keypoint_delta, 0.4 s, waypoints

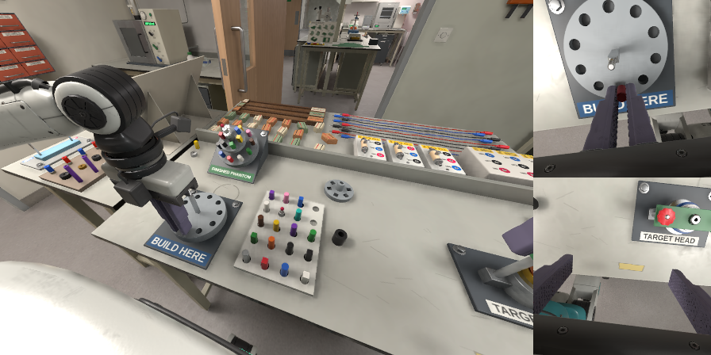R 340 180 68, 0 100 0, 93 0 -36, 128. L -182 332 206, 0 100 0, 95 0 -32, 12. Base. Head 21 43. Camera 382, 0 68 73, 100 0 0

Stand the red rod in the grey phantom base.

L500505500514500495486500505 B500500500
